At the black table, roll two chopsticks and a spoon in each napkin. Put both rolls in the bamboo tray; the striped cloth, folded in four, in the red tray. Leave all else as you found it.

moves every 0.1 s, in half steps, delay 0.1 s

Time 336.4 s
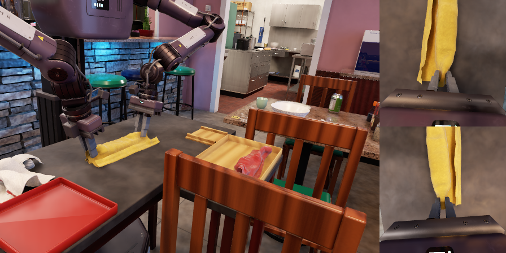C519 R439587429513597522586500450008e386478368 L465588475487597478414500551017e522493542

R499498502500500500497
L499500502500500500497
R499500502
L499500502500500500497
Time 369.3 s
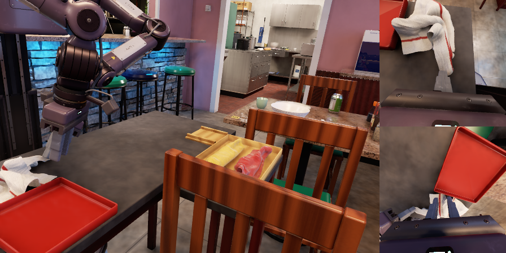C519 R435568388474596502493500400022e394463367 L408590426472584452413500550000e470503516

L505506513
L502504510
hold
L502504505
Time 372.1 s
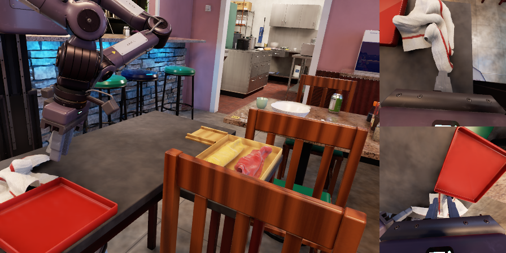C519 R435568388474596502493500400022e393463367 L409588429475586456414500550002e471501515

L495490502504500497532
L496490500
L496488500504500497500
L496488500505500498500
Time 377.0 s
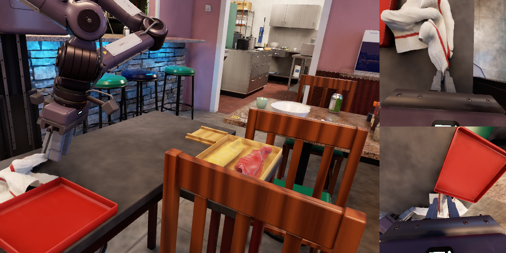C519 R435568388474596502493500400022e394463367 L407591427479591464414500550003e468502507

L496502503500500500497
hold
L496504503
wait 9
L496502503
hold
L496504503
hold
hold
R496500503500502500506
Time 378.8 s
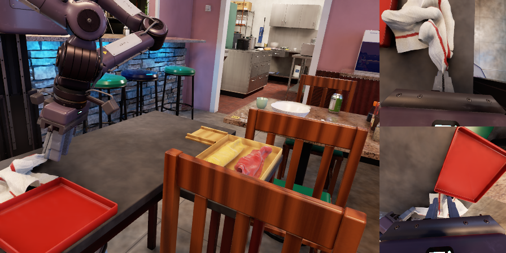C519 R435568388474596502493500400022e393463367 L407591427479591463413500550002e468502507

R493500505
R487504513500506500500
R479506521499510502500
R472508524500510504500
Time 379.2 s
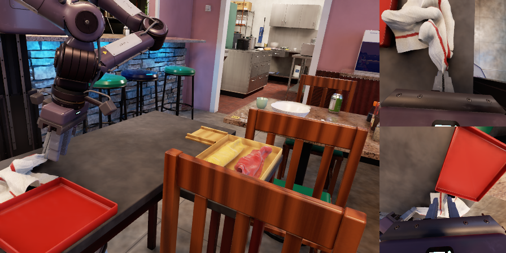C519 R433569390474596503489500401022e393463366 L407591427479591463413500550002e468502507

R471510526500512504500
R469512527501514503500
R469514527501512503500
R472518524501510503500
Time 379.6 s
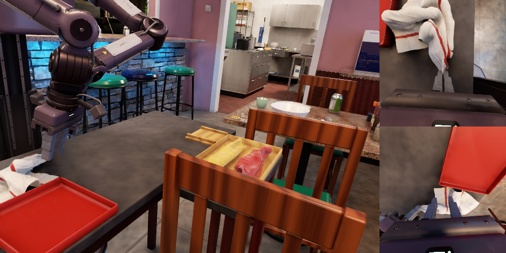C519 R427572395471596506480500402028e391466365 L407591427479591463413500550002e468502507

R477522520499508502500
R482528513499506502500
R487532509
R492532507
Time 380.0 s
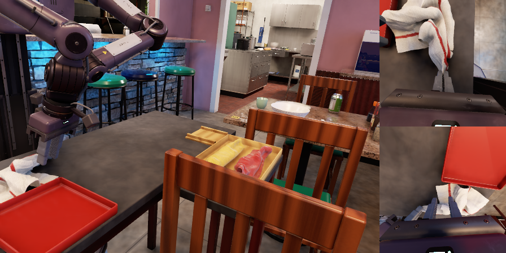C519 R423578399470595507475500403028e390470364 L407591427479591463413500550002e468502507

R493528505
R494518504
R496508503
hold
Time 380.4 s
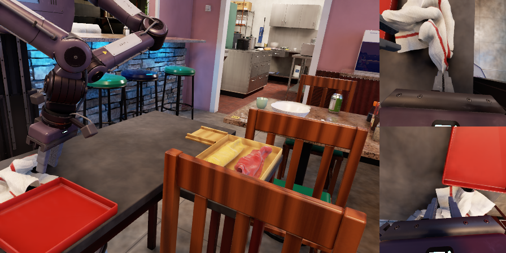C519 R421583400470595507475500403028e390473365 L407591427479591463413500550002e468502507

hold
R499500502
R499504502
R497510501
R497514501
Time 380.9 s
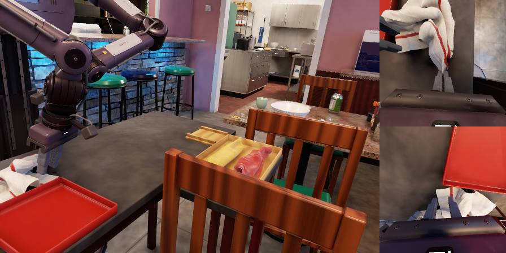C519 R422584400470595507475500403028e391474366 L407591427479591463413500550002e468502507

R497518501
R497520501
R498518499
R498516499501498498500
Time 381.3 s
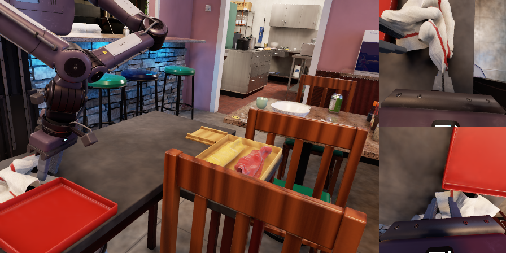C519 R421588399470595507475500403028e391476366 L407591427479591463413500550002e468502507

R497510501
R497504501500500500500
hold
R499500502
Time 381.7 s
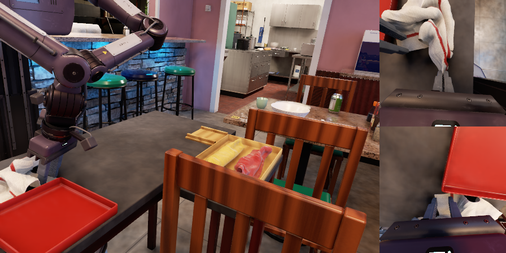C519 R421590399470595508476500403028e391478367 L407591427479591463413500550002e468502507

hold
hold
hold
hold
R499502502
R499504502
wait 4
R499504502500500500493
hold
hold
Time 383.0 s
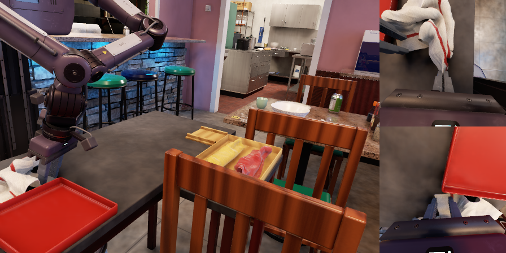C519 R421590399470595507476500403028e392478367 L407591427479591463413500550002e468502507

R497502501500500500493
R497504501500500500493
R497504501500500500493
R497504501500500500494
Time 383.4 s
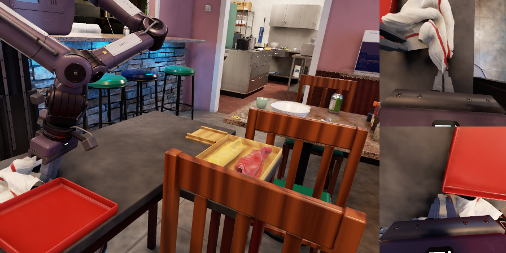C519 R422590399470595508476500403014e392478367 L407591427479591463413500550002e468502507

R497504501500500500496
R495504502500500500497
hold
R496504503500500500497
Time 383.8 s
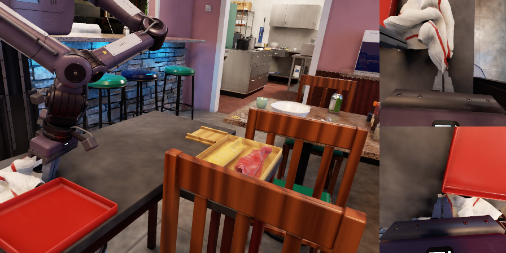C519 R422590399470595507476500403002e392478367 L407591427479591463413500550002e468502507

hold
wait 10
R496502503 L498500504
R496498503 L501496507
R497488505500502500500 L506486514
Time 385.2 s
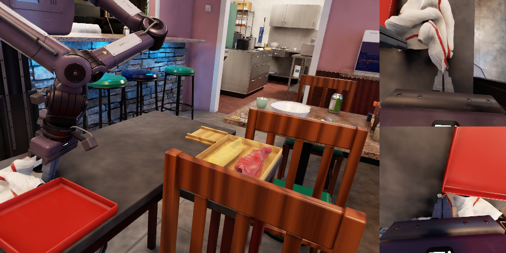C519 R422590399470595507476500403001e392478367 L407591427479591463413500550002e468502507

R499476506500504500500 L513474520
R501468507500506500500 L517468524
R502466510500508500500 L519466525
R505466512500512500500 L519464525
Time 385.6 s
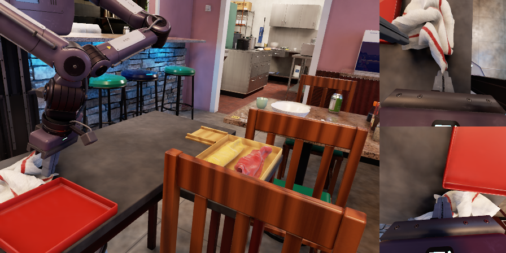C519 R422586400470595508473500404001e391476366 L410586431479591464414500550002e471499511

R505466513500516500500 L523466525
R505466516500520500500 L523466525
R505466516500522500500 L522466527
R505466516500522500500e496478496 L522466527
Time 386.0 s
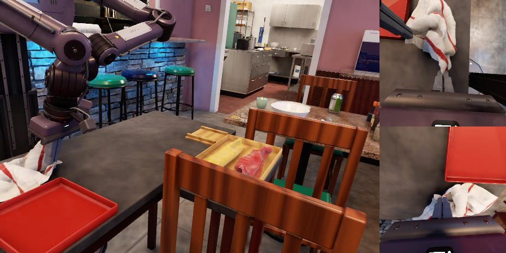C519 R423579403472595512462500408001e388473364 L415578436479591463414500550002e475494518

R505466516500522500500e499470497 L522466527
R505464516500522500500e502478496 L525466526
R508464515500522500500 L526466524
R511464514500522500500 L529464523
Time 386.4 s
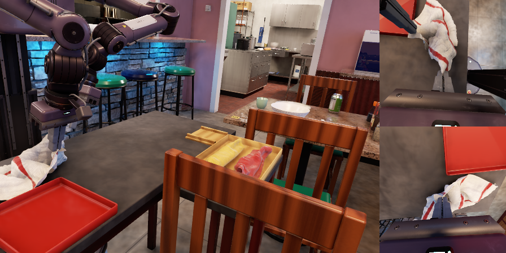C519 R425571406474595516447500415001e387468363 L420571442479591463413500550002e477488526

R513462515502524501500 L534462521
R515460514502526501500e499478497 L537462520
R515460514500526500500e500470500 L538462519
R515462514500526500500e498476499 L538462519
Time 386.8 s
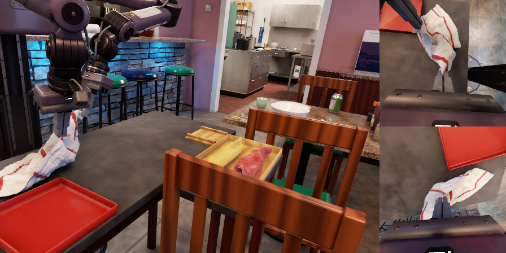C519 R428563409478595522432501427001e385465361 L428562446479591463413500550002e478481535

R515462514500526500500e496486498 L538462519
R515460514500526500500e495492497 L538462519
R515462514500526500500 L538462519
R516462512500526500500 L539462520
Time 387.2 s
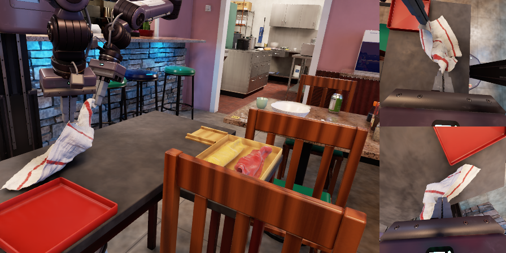C519 R432554412482595525419500442001e384461361 L437554450479591463414500550002e478475543

R516460512500524500500 L540460518
R515460514500524500500e498480499 L538460519
R515460514500526500500e499470502 L538462519
R516460512500526500500e499476502 L537460516
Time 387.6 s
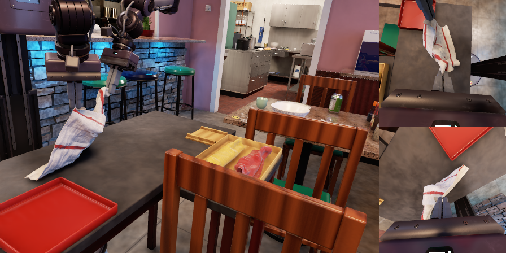C519 R436546415487595528409500459001e382458360 L446545454478591464414500550002e476470551

R517460511500526500500e499486502 L538460514
R521460506500526500500 L540460509
R526458502500526500500 L540460504
R527458500500526500500 L538458501
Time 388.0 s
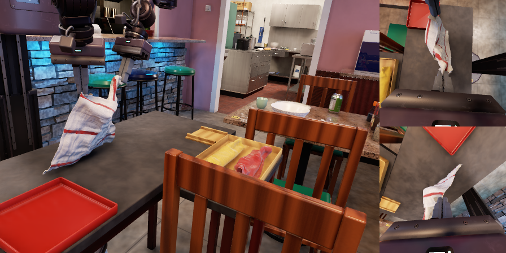C519 R440537417493595530402500478001e382454360 L455537457479591463413500550002e474465556

R527458500500524500500e505476507 L538456499
R528458498500524500500e505466509 L538458499
R528456498500526500500e505472509 L538458499
R527456500500526500500 L538456499
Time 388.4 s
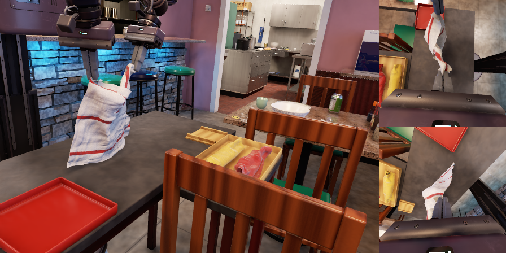C519 R448527416500595531400500500001e382447362 L465526457478591463414500550002e474461556

R527456500500524500500 L538456499
R528458498500524500500 L538458499
R528458498501526498500e508476511 L538458499e500470487
R528458498501526498500e506466514 L538458499e500456487
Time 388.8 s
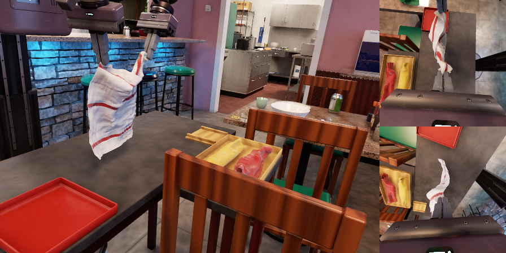C519 R454518416505595530401500516001e383445363 L473518457478591463414500550002e474458555

R528456498500526500500e508472515 L537456498e501454485
R526456497500526500500e513480515 L537456498e500460482
R526458497500524500500e510476516 L538456499e498460481
R526460497500522500500e508470520 L536460500e496458480
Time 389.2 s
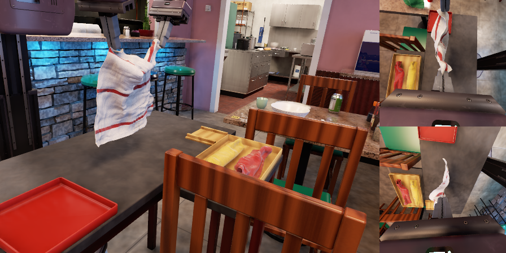C519 R461509415511595529407500536001e384439366 L482509456478591463414500550002e474449553

R521466499500520500500e509476518 L531466500e496462480
R513476500500514500500 L518476500e499476484
R505488498499508497500 L509486500e499484488
R500494500
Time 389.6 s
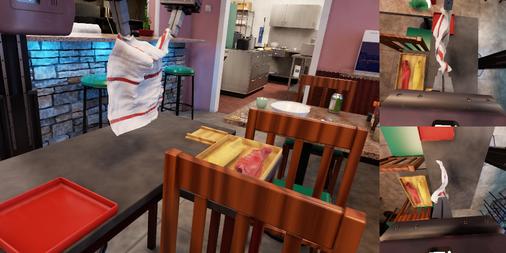C519 R466502415515595527413499549001e385434369 L490502456478591463414500550002e472441550

hold
hold
hold
hold
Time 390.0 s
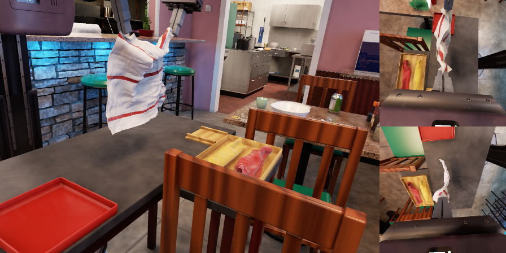C519 R466501415516595526414501550001e385434369 L490501456479591464414500550002e472440550

hold
R496500498 L496498498
hold
hold
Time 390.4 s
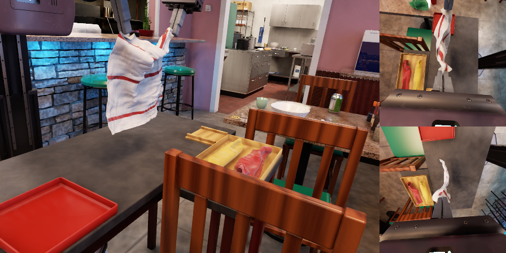C519 R466501415516595526413501550001e385434369 L490501456479591464414500550002e472440550

L496498500
hold
hold
hold
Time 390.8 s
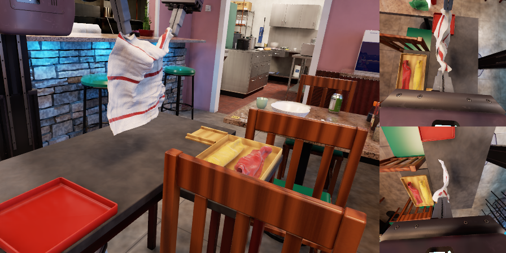C519 R466501415516595526413501550001e385434369 L490501456479591464414500550002e472440550

hold
hold
hold
R496500498 L498500499
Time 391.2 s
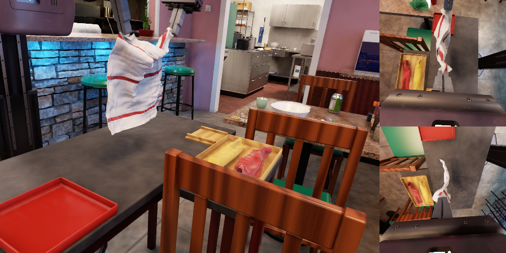C519 R466501415516595526413501550001e385434369 L490501456479591464414500550002e472440550

R497502496 L500500500
R499504493 L505504503
R502508487 L512508504
R504512484501502503500 L516512504
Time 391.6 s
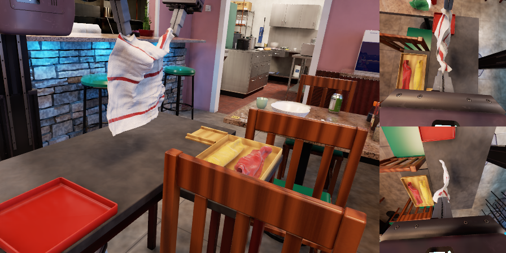C519 R466502414516595526413501550001e385434369 L491502456479591464413500550002e472441550

R504512482 L518512504
R505510485500500500500 L517512506
R504508487 L513510506
R500506491 L507504504
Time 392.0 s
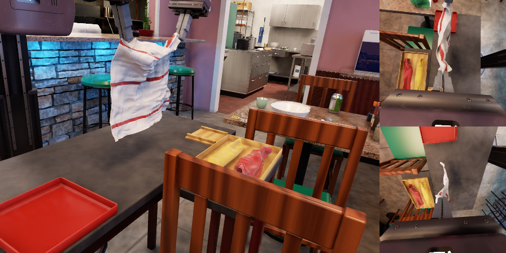C519 R468505410515595527414499551001e385435368 L495504457478591464414500550002e473441549

R498502495 L502500501
hold
hold
hold
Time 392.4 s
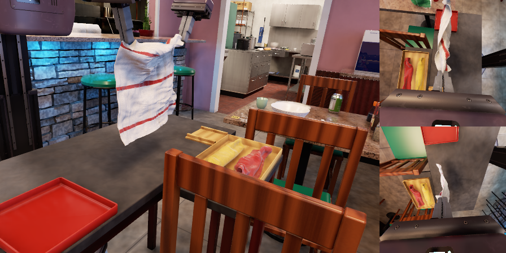C519 R469506409515595527414500550001e386436368 L497505458479591464414500550002e473442549

hold
hold
hold
hold
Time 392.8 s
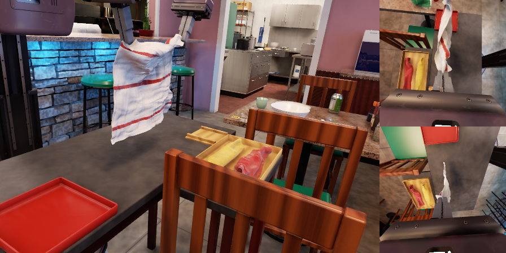C519 R469506409515595527414500551001e386436368 L497505457479591464414500550002e473442548

hold
hold
hold
hold
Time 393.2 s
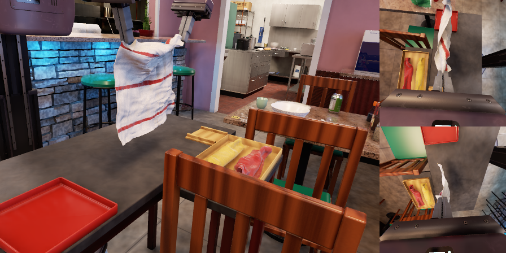C519 R469506409515595527414500551001e386436368 L497505457479591464414500550002e473442548

hold
hold
hold
hold
